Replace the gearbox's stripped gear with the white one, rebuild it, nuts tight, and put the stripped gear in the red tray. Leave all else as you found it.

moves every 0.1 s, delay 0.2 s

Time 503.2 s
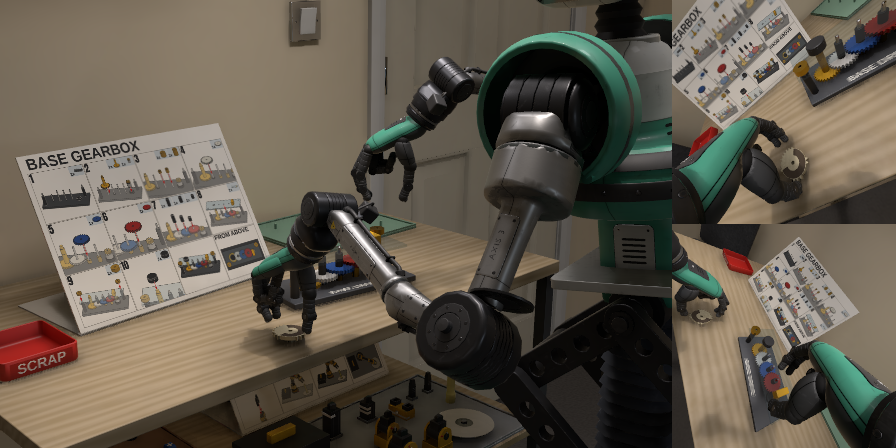C516 R525598641499600500402499520046t515516624i524577625m506577625r490540566l479539560e616565689 L481634589500600500571500429062t515492624i524415626m506414625r490460566l478461560e536607498

hold
R501500500
hold
L501500500
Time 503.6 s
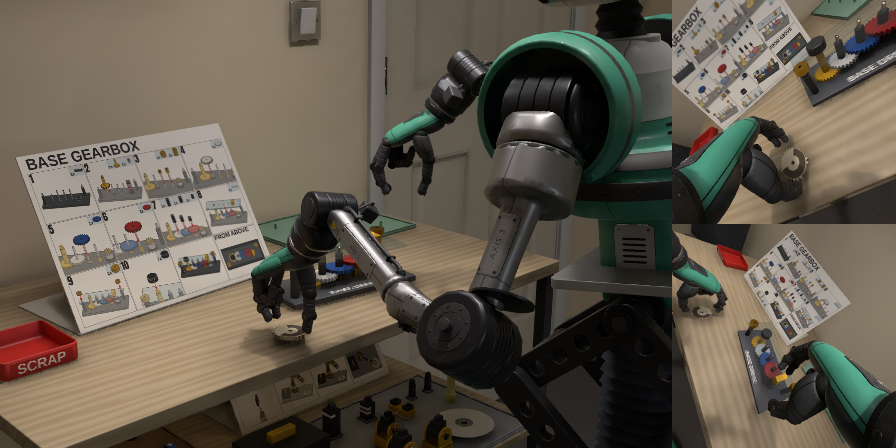C516 R529597642500600499403501523046t515516624i524577625m506577625r490540566l479539560e618564689 L481635589500600500571500429062t515492624i524415626m506414625r490460566l478461560e536607498

L501505500
L501509500
L500511499
L500510499
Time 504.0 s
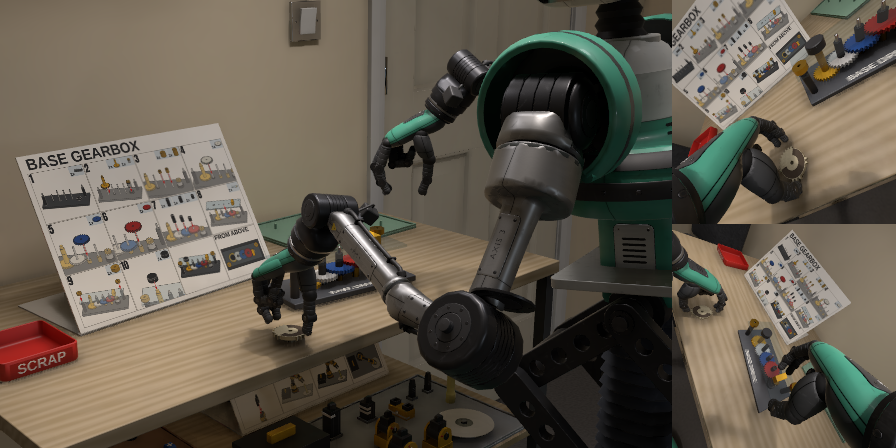C516 R529597642501600499403501523046t515516624i524577625m506577625r490540566l479539560e618564689 L481637589500600500571500429062t515492624i524415626m506414625r490460566l478461560e536607498

L500506500
hold
hold
Lt500496500i500503500m500503500
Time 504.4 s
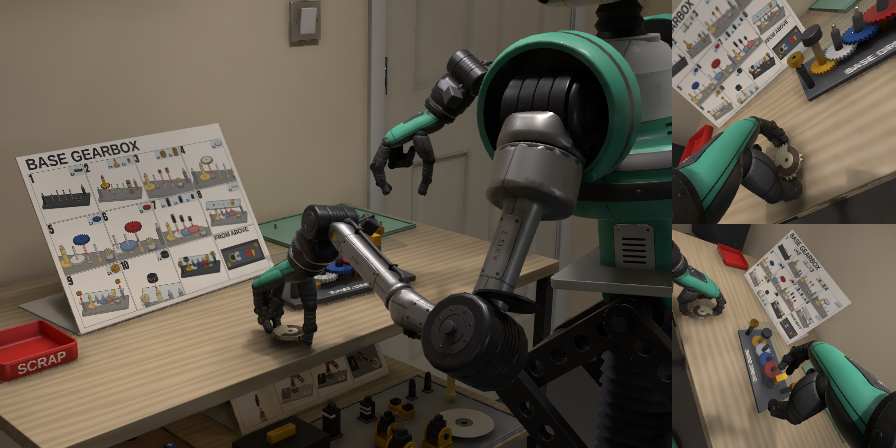C516 R529597642501600499403501523046t515516624i524577625m506577625r490540566l479539560e618564689 L481639589500600500571500429062t515492624i524415626m506414625r490460566l478461560e537607497

Lt500494500i500504500m500505500
Li500504500
Lt500495500i500505500m500505500
Lt500496500i500505500m500505500
Lt500496500i500505500m500505500
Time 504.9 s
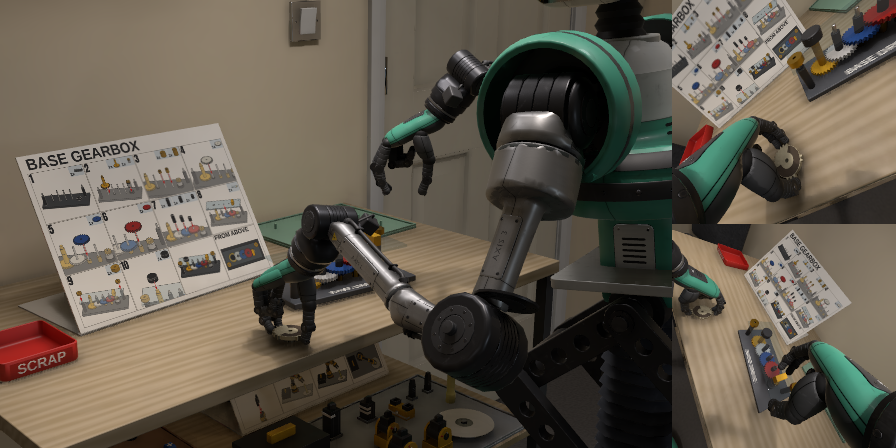C516 R529597642501600499403501523046t515516624i524577625m506577625r490540566l479539560e618564689 L481639589500600500571500429052t515486624i524419626m506420625r490460566l478461560e537607497

Lt500496500i500505500m500505500
Lt500501500i500506500m501500500
Lt500495499i500502499m500502499r500500499l501500499
Lt500488498i499504499m500504499r500500497l501500497
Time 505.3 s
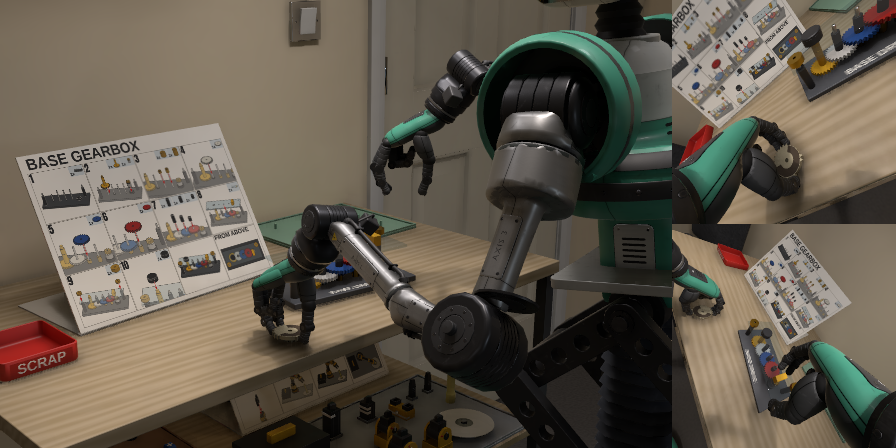C516 R529597642501600499403501523046t515516624i524577625m506577625r490540566l479539560e618564689 L481639589500600500571500429046t515485625i524424626m506424625r490460566l478461560e537607497

Lt501480497i499506499m500508498
Lt501482497i499508499r500500497
L500497500i499510499m500509498r500500497l501500497
L499489500m500510498
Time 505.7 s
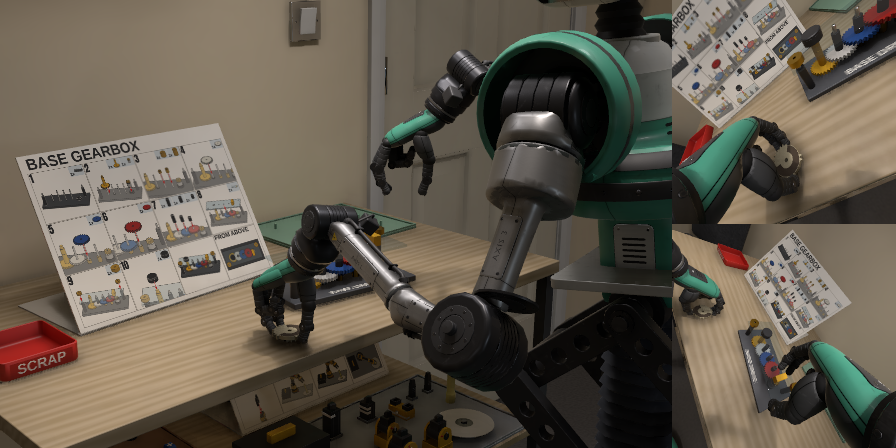C516 R529597642501600499403501523046t515516624i524577625m506577625r490540566l479539560e618564689 L481639589500600500571500429043t515482624i524424625m506424625r490460563l479461557e537607497

L495481499500499500500t501483497r500500497
L483481496500496500500r500500497l500500498
L471485493500493500500
L458490490500490500500r500499497l500499498
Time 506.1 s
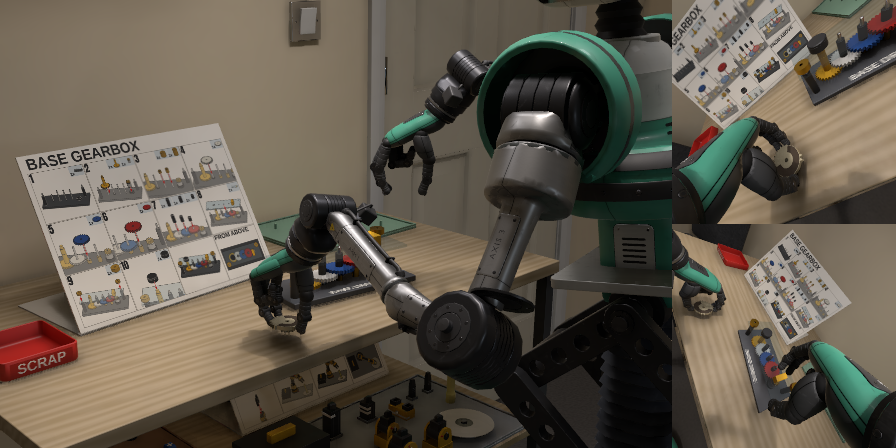C516 R529597642501600499403501523046t515516624i524577625m506577625r490540566l479539560e618564689 L479633589500600500572500431043t515483624i524424626m506424625r490460560l479461554e535606498

L450493489500488500500
L447495488500487500500
L446495487500487500500r500499499l500499499
L447495487500487501500
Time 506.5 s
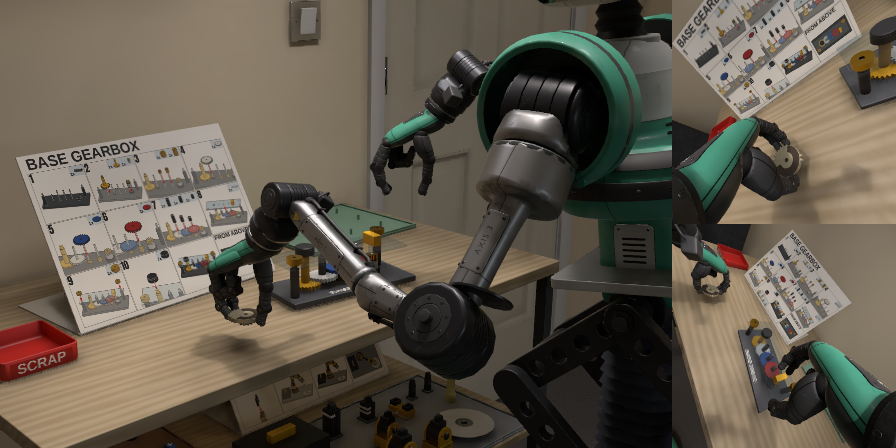C516 R529597642501600499403501523046t515516624i524577625m506577625r490540566l479539560e618564689 L459630585501600500582499443043t515483624i524424626m506424625r490459557l479460552e527605504

L447495488500487501500
L447495488500487501500r499499499l500499499
L447495488500487501500
L447495487500487501500
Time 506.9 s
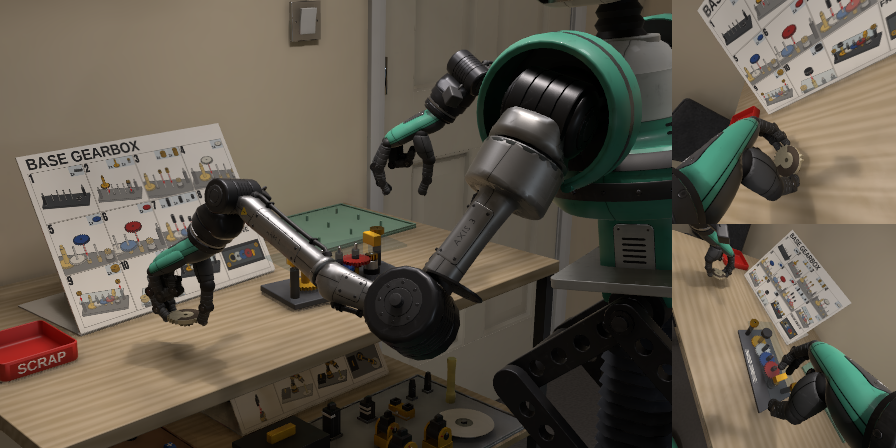C516 R529597642501600500403501523046t515516624i524577625m506577625r490540566l479539560e618564689 L437628580501600500591499459043t515483624i524424626m506424625r490458557l478459551e518602512

L447495487500487501500
L447495487500488501500
L451496489500488501500
L460497491500490501500
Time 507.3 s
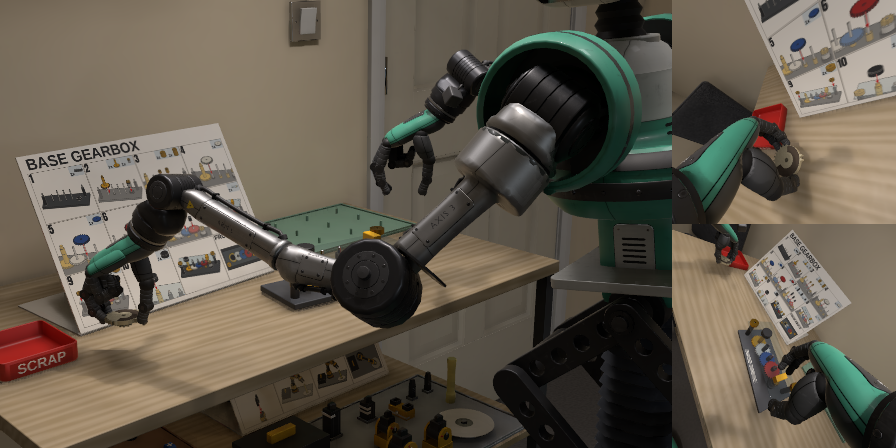C516 R529597642501600500403501523046t515516624i524577625m506577625r490540566l479539560e618564689 L415626575502600500597499476043t515483624i524424626m506424625r490458556l478458551e508595522

L471497493499493502500
L484498496499496502500
hold
hold
